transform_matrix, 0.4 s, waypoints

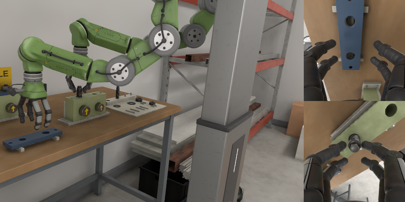R 496 159 145, 0 0 -100, -60 -80 0, 27, tips 19 -22 147, 18 21 147, -18 21 146, -18 -21 146. L 436 415 68, 0 0 -100, 100 0 0, 70, tips 18 44 147, 18 -42 147, -18 -42 147, -18 43 147. Base. Camera -428 957 426, 54 -80 -25, -81 -58 9
right matrix: 0.797 -0.605 0.004 0.496 -0.605 -0.797 0.002 0.159 0.003 -0.004 -1.000 0.145; gripper: 0.027; thumb: 0.019 -0.022 0.147; index: 0.018 0.021 0.147; middle: -0.018 0.021 0.146; ring: -0.018 -0.021 0.146
left matrix: -0.004 1.000 -0.001 0.436 1.000 0.004 -0.003 0.415 -0.003 -0.001 -1.000 0.068; gripper: 0.070; thumb: 0.018 0.044 0.147; index: 0.018 -0.042 0.147; middle: -0.018 -0.042 0.147; ring: -0.018 0.043 0.147
base: 0.000 0.000 0.000

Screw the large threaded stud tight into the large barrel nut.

right matrix: 0.962 0.273 0.001 0.494 0.273 -0.962 0.004 0.145 0.002 -0.004 -1.000 0.145; index: 0.018 0.021 0.146
left matrix: -0.004 1.000 -0.007 0.436 1.000 0.004 -0.004 0.415 -0.004 -0.007 -1.000 0.068; thumb: 0.018 0.043 0.147; index: 0.018 -0.043 0.147; middle: -0.018 -0.043 0.147
